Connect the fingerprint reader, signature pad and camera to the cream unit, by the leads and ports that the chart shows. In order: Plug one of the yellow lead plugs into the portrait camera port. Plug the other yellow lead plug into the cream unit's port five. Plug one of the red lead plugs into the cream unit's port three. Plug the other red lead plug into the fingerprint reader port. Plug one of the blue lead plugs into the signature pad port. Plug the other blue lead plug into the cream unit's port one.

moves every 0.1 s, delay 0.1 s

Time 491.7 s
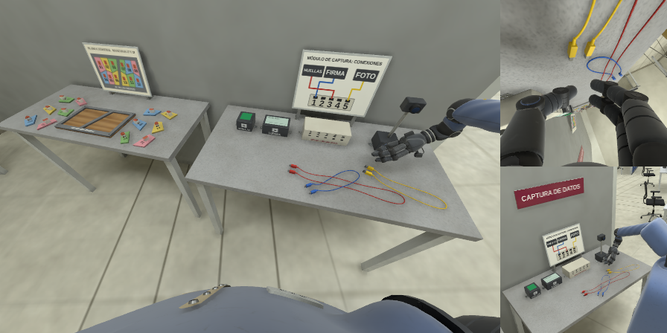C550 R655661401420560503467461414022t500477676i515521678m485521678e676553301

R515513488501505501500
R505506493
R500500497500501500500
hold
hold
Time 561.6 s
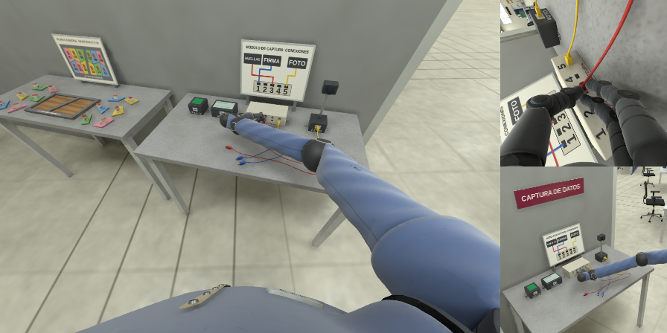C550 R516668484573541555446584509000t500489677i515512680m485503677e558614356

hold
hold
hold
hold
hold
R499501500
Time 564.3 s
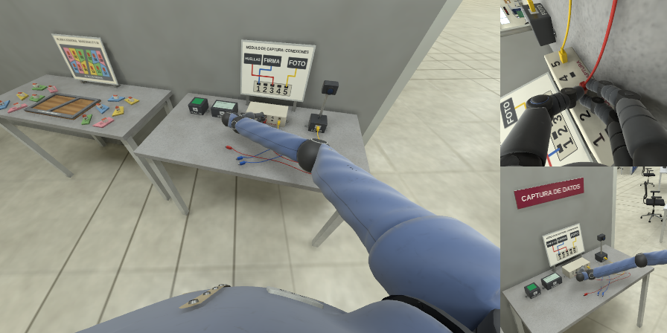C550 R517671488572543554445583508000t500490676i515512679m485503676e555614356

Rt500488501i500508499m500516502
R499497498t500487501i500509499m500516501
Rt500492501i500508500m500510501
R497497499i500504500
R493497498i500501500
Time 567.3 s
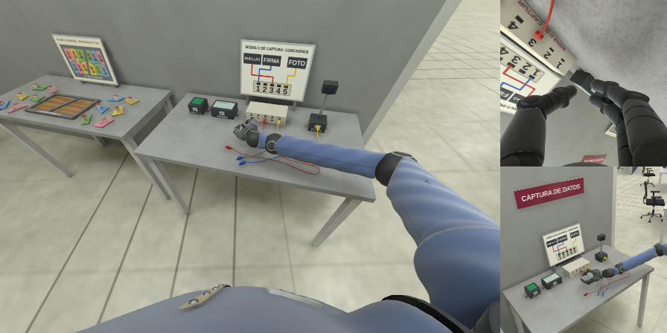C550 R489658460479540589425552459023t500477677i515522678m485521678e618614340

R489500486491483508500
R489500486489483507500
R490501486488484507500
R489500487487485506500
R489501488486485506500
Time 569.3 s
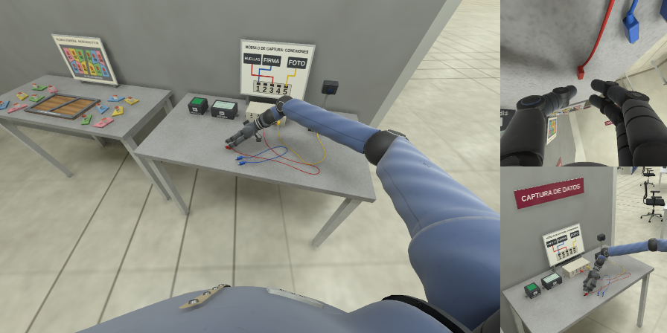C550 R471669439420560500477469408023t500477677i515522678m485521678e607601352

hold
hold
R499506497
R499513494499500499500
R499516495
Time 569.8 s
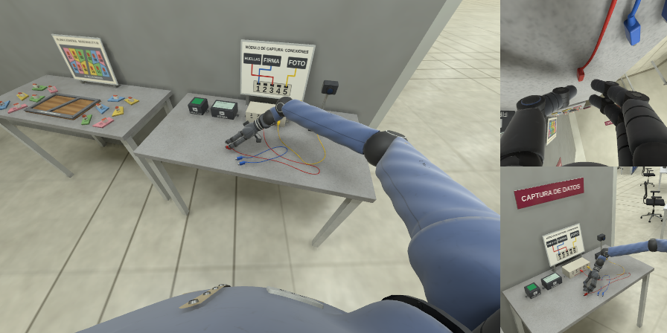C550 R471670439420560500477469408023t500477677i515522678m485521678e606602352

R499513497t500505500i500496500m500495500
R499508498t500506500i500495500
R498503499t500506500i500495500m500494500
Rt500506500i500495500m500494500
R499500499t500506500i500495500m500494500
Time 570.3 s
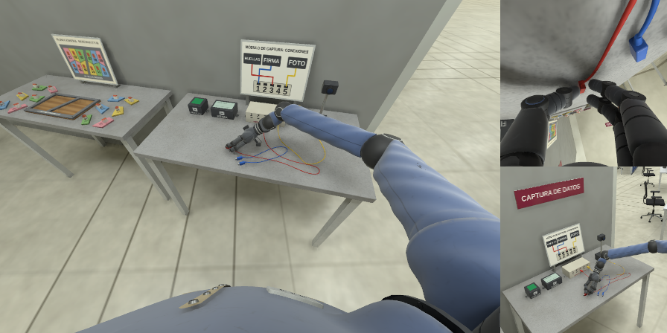C550 R471677438420560500476468408011t500483677i515517678m485516678e605605351

R499501499t500506500i500495500m500494500
Rt500506500i500495500m500494500
Rt500502499i500498499m500498499
Rt500505497i500495498m500497498
Rt500508495i500492496m500496497
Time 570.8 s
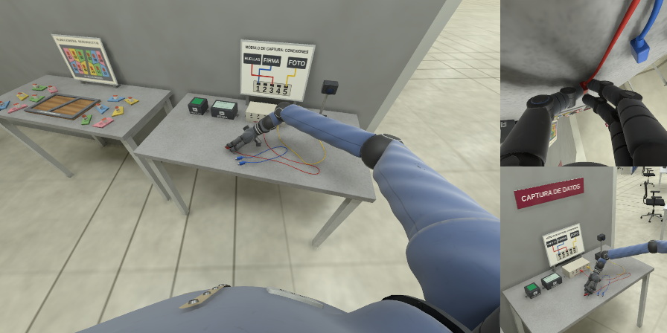C550 R471677438420560500476468408001t500488678i515514679m485508678e605605351

Rt500509496m500496498
R499498499i500490496m500496498
R499497499
hold
R499496499t500504498i500492497m500501500
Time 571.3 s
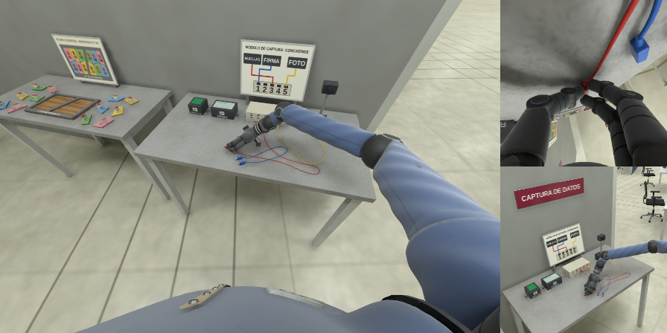C550 R471677438420560500476468408000t500490676i515514678m485505675e605605351

R499490499t500502499i500494498m500502501
R499485499
R499483499
R500485499
R500490499
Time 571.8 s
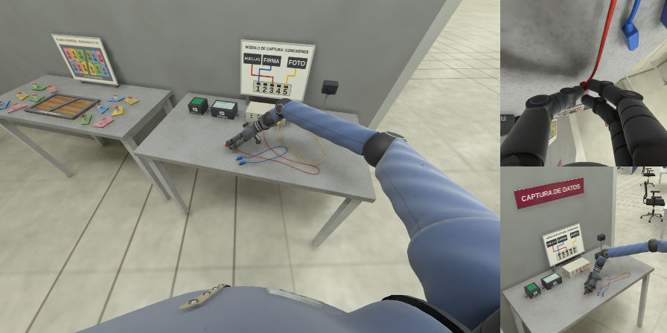C550 R471672438420561500476468408000t500489676i515514678m485506676e606603351

R499496499
hold
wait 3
R500499499
hold
R501499498 B501501500
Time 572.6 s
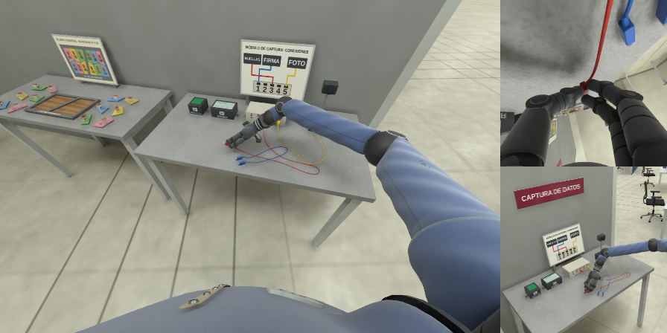C550 R471670438420560500476468408000t500489676i515514678m485506676e607602352

R502499498 B501502501
R504499498 B501503501
R504499497500501500500 B501504501
R505498497 B502505501
R506499497 B502505502
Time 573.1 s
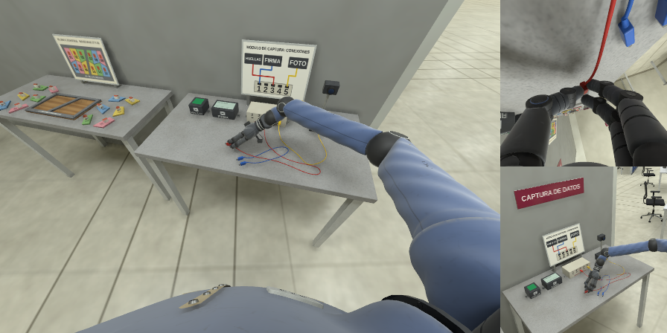C550 R473670438420560500476468408000t500489676i515514678m485506676e608602350

R507499497 B502506502
R508499496 B503507502
R509498496 B503507502
R511498496 B503507502
R512499495500501500500 B504508503
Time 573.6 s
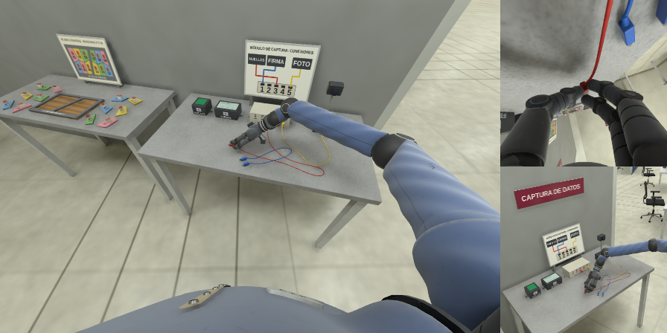C550 R477670437420560500475468408000t500489676i515514678m485506676e612602349

R512498495 B504509503
R512499495 B504510503
R513498494 B504511503
R514499494 B505511503
R516499494500501500500 B505511503
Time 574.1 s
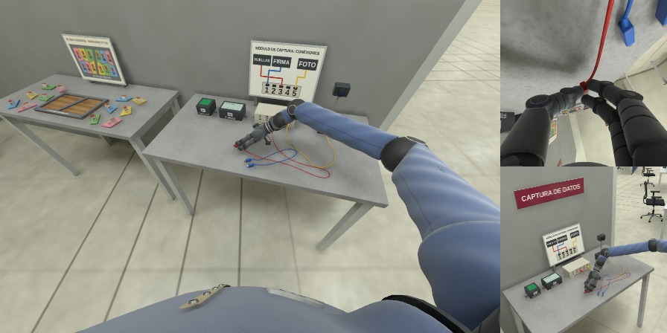C550 R484670434420560501475468409000t500489676i515514678m485506676e618603346

R517499494 B505512504
R517499493 B505513504
R516498493500501500500 B505513504
R517499492 B506513504
R519499492 B506514504
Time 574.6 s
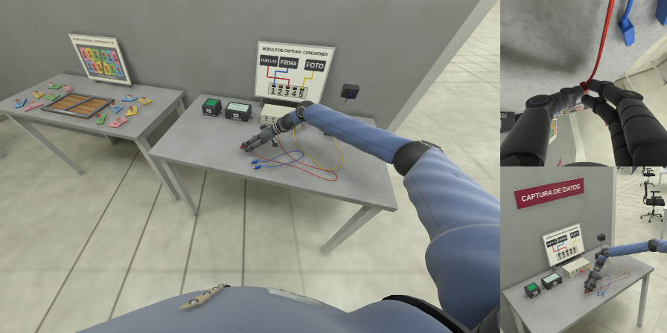C550 R494670431420560503473468409000t500489676i515514678m485506676e627603340

R519499493500500500500 B506514504
R520499492500501500500 B506514504
R520498492 B506515505
R521498491 B506515505
R520499491500501500500e517495489 B506515504
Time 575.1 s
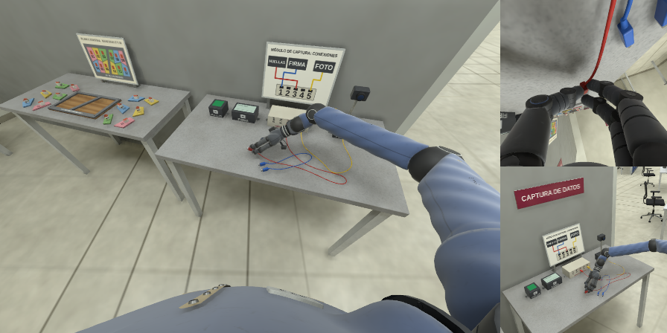C550 R504670428420560504472468409000t500489676i515514678m485506676e635603335

R521499491e517496488 B507516505
R521498491 B507516505
R521499491500501500500 B507516505
R522499491 B507517505
R522499491 B507517505
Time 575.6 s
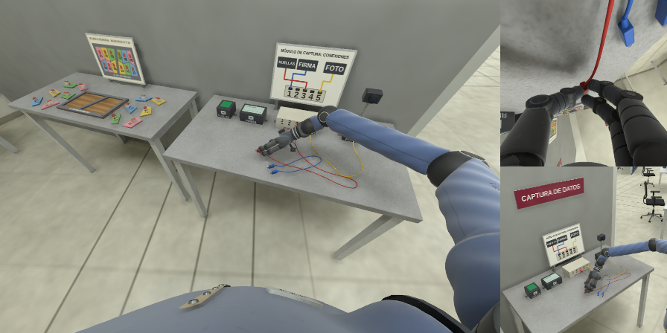C550 R516670423420560506470469410000t500489676i515514678m485506676e645601327

R521498491500501500500 B506516505
R522498490 B506516505
R523499489 B507517505
R522499490499501500500 B507517505
R521500490 B507516505
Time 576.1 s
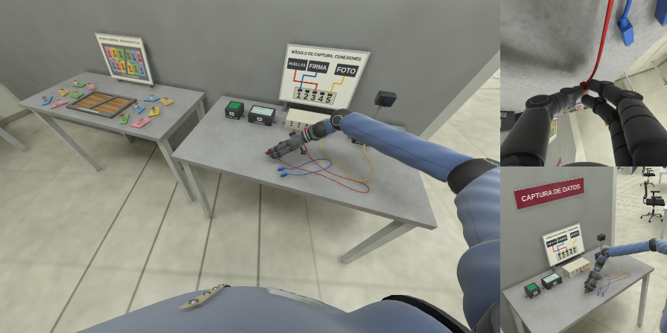C550 R527670419420560507469469410000t500489676i515514678m485506676e652599320

R521499490 B507516505
R522498490500501500500 B507516505
R521498490 B507516504
R521498490 B507516504
R520498491500501500500 B506516505
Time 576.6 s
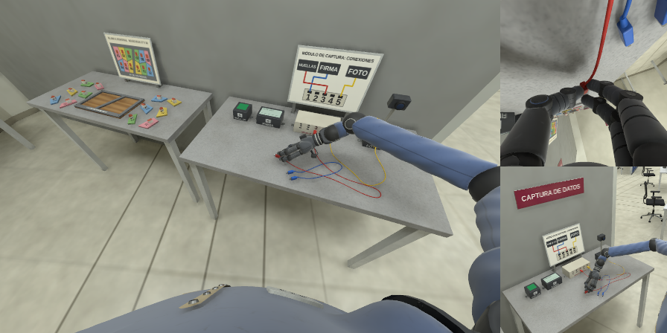C550 R541670414421560508467468411000t500489676i515514678m485506676e661597311

R520499491 B506515505
R519499490e511493487 B506515505
R519499490 B506515504
R518498491500501500500 B506514504
R518499491 B506514504
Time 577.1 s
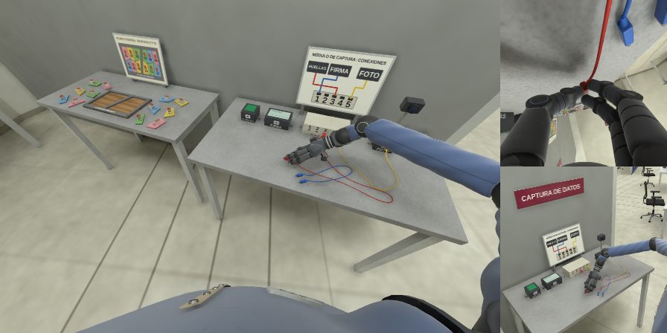C550 R552670409421560509466468412000t500489676i515514678m485506676e667594303

R518498491 B506514504
R517498491500501500500 B506513504
R516498492 B505512504
R515499492 B505512504
R515499491 B505512504
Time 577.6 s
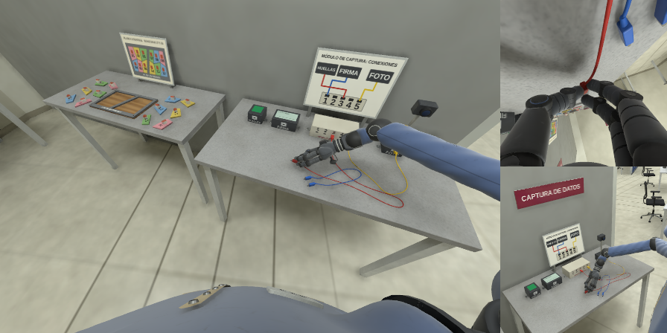C550 R562670405421560511464468412000t500489676i515514678m485506676e673592296

R514499492500501500500 B505511503
R513498493 B504511503
R513498493 B504510503
R512498493 B504509503
R510499493500501500500 B504509503
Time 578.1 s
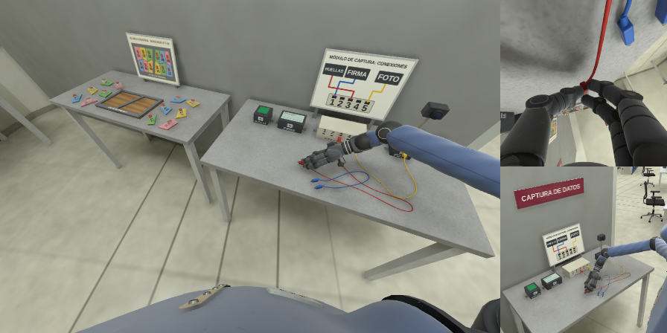C550 R570670402421560512463468413000t500489676i515514678m485506676e676590290

R509499494 B503508502
R509498494 B503507502
R509498495 B503507502
R507499495 B503507502
R505499496 B502506502
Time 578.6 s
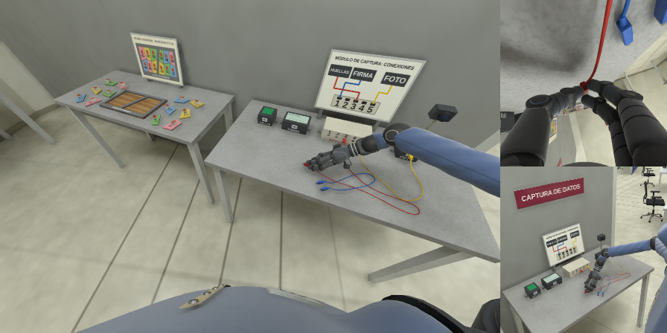C550 R575670399421560512462468413000t500489676i515514678m485506676e679589286

R505499496 B502504501
R505498496 B502504501
R505498497 B501503501
R502499498 B501502501
R501498498 B501502501
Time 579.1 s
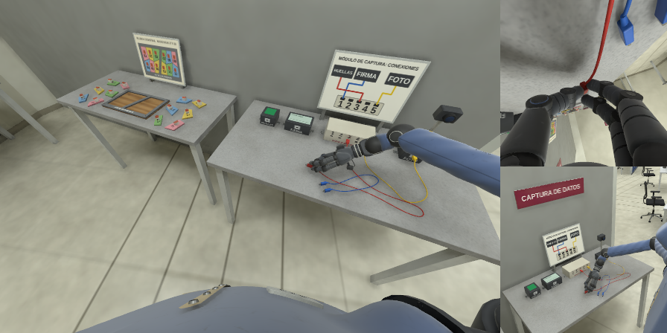C550 R578670397421560512462468413000t500489676i515514678m485506676e680588284

R500499498500501500500
hold
hold
hold
hold
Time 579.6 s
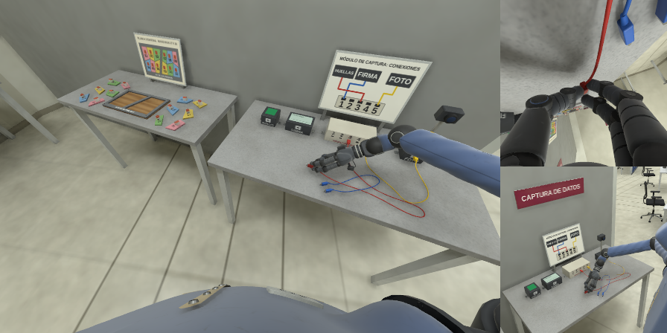C550 R579670397421560513462468413000t500489676i515514678m485506676e680588283

hold
R497492501502503500500
R493486504505506500500
R486483510509509499500t500503499i500493497
R479483516511512498500
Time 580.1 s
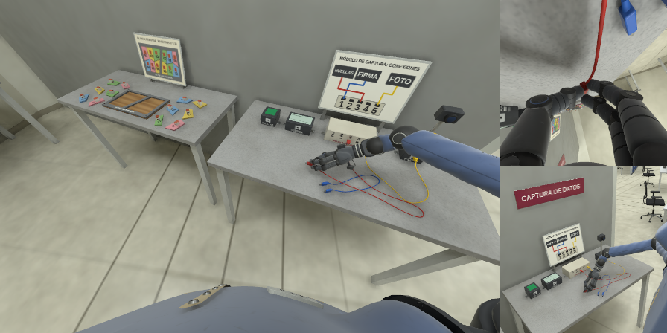C550 R577667399422559520457472414000t500489676i515514678m485506676e681587280

R475486521512514498500i500492497
R473489524512515497500t500505498m500499500
R471491524512515496500t500506498i500492497m500498500
R471492524512515495500t500507497i500491497m500497499
R472494524511515494500t500508497i500490496
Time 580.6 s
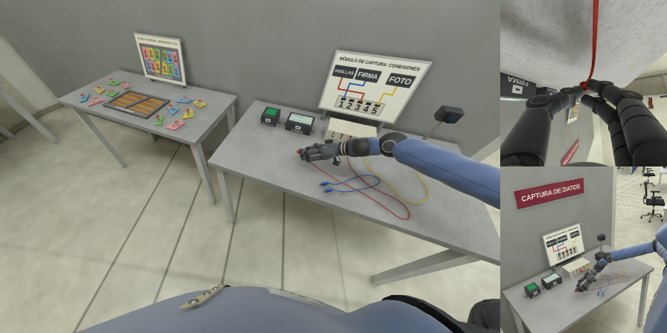C550 R564661412434557550435492424000t500489676i515513678m485505676e681592279

R472495524511515493500
R471495524510515492500m500498499e482521522
R471497524510515491500e478523526
R471497525509515491500
R471498525508515490500
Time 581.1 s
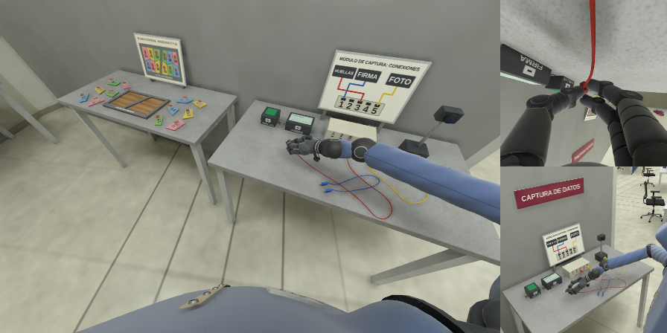C550 R551659426458553574419514444000t500489676i515513678m485504676e672602289

R471498525507515489500
R472499525506516489500
R472499526506516488500
R472499526505515487500e454517544
R472499525503515487500e452507548
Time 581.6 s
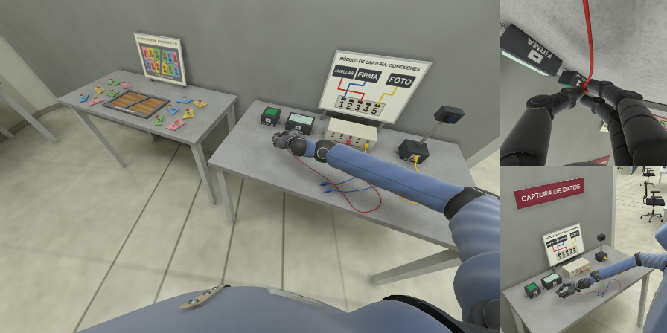C550 R538659440489549586412535469000t500489676i515513678m485504676e653616308

R473500526502516488500e449498552
R473500526502516488500e446492553
R473500527501515487500e442489552
R474500527500515487500e438492547
R475500527499515487500e434497540
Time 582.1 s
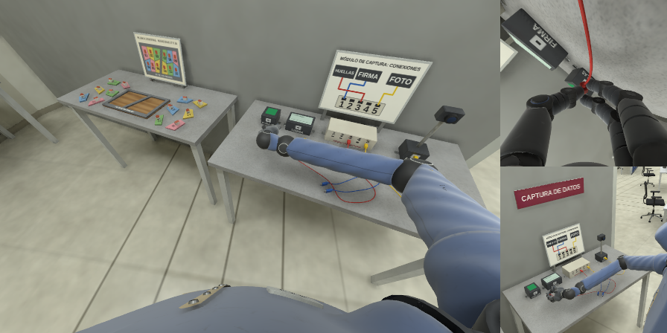C550 R527660453520546586416553491000t500489676i515513678m485504676e627615334

R475502526497515487500e431503533
R475502527496515488500
R477503527496515488500
R478503528495515489500
R479503528494515489500
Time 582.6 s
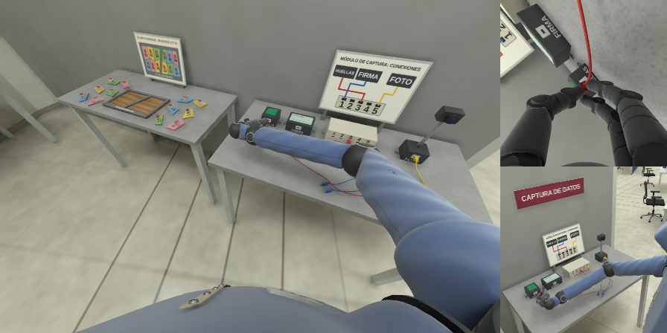C550 R515662469554542573431572510000t500489676i515513678m485504676e592614351

R481505527494514490500
R485506524494513492500
R489507522494511493500
R493507519495509494500
R497506514496507495500
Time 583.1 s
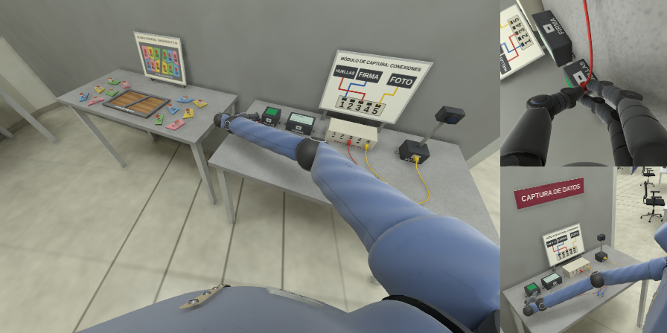C550 R509666482576539552446583516000t500489676i515513678m485504676e553613357

R499504508497505497500
R500501503498503499500
hold
Rt500504498i500491496m500501500
R500498499500499500500t500502499i500494498m500503501
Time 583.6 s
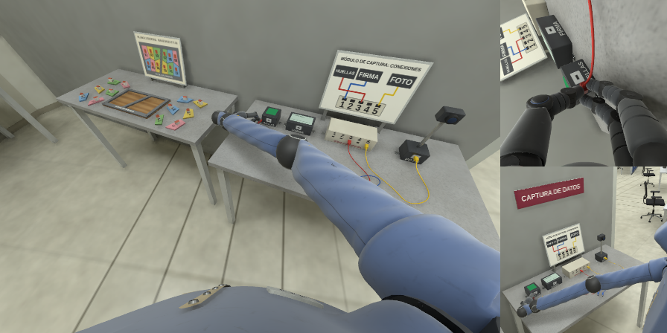C550 R509669485581538545450585516000t500489676i515513678m485504676e535610357

hold
hold
R505498497502500499500
R514498495503501498500
R523499493504501497500t500504499
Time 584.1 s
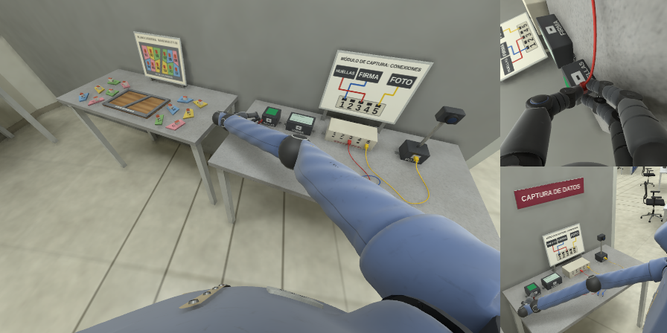C550 R511668485581537546451585517000t500488676i515513678m485507676e537610357

R526499492505501497500t500503499
R522499493504501497500t500504499
R513498495503501498500t500503499
R504498497
hold
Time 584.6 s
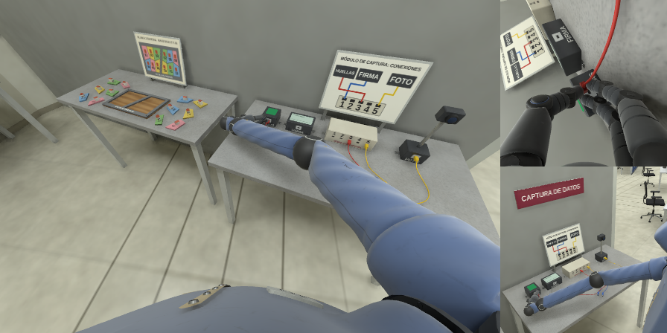C550 R521669482583531547455586524000t500488677i515513678m485507676e550612357

hold
hold
hold
hold
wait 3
R499500500500500499500
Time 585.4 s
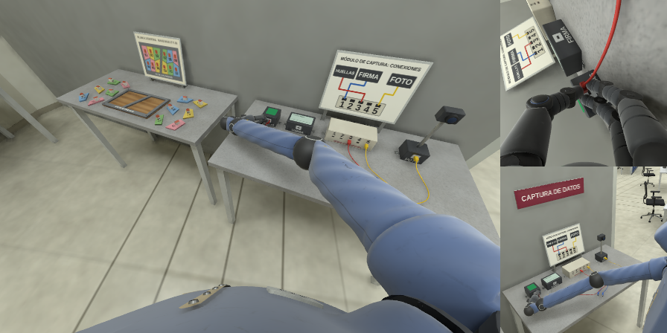C550 R521669482583531547455586524000t500488677i515513678m485507676e550612357

R498501501499499499500
R497502501499498499500
R497502501499498499500
R497502501499499499500
R497501501499499499500
